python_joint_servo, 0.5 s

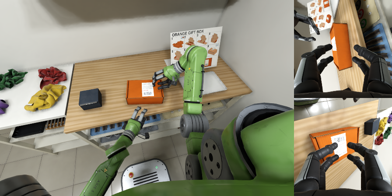R joints 19 -7 69 61 115 -161 2, 522 -185 1052, 18 59 -79, 22 76 62, 23, tips 18 -20 147, 18 19 147, -18 19 147, -18 -20 147. L joints -45 -51 36 115 -4 -39 25, 389 -60 972, 75 -55 -37, -30 22 -93, 54, tips 19 35 147, 18 -35 147, -18 -35 147, -18 35 147. Torso joints 736. Base. Head -14 56. Camera 100 -18 1571, 54 -14 -83, -24 -97 0
right.servo_j([0.328, -0.119, 1.212, 1.071, 2.011, -2.809, 0.034])
right.gripper.move(0.023)
right.move_thumb(0.018, -0.020, 0.147)
right.move_index(0.018, 0.019, 0.147)
right.move_middle(-0.018, 0.019, 0.147)
right.move_ring(-0.018, -0.020, 0.147)
left.servo_j([-0.781, -0.886, 0.633, 2.013, -0.074, -0.682, 0.444])
left.gripper.move(0.054)
left.move_thumb(0.019, 0.035, 0.147)
left.move_index(0.018, -0.035, 0.147)
left.move_middle(-0.018, -0.035, 0.147)
left.move_ring(-0.018, 0.035, 0.147)
torso.move(0.736)
base.move(0.000, 0.000, 0.000)
head.move(-0.246, 0.977)

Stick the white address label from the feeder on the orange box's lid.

right.servo_j([0.559, -0.270, 1.615, 0.765, 2.155, -2.881, 0.016])
right.gripper.move(0.053)
right.move_thumb(0.018, -0.034, 0.147)
right.move_index(0.018, 0.035, 0.147)
right.move_middle(-0.018, 0.035, 0.147)
right.move_ring(-0.018, -0.035, 0.147)
left.servo_j([-0.778, -0.885, 0.635, 2.011, -0.069, -0.684, 0.440])
left.gripper.move(0.053)
left.move_middle(-0.018, -0.034, 0.147)
left.move_ring(-0.018, 0.034, 0.147)
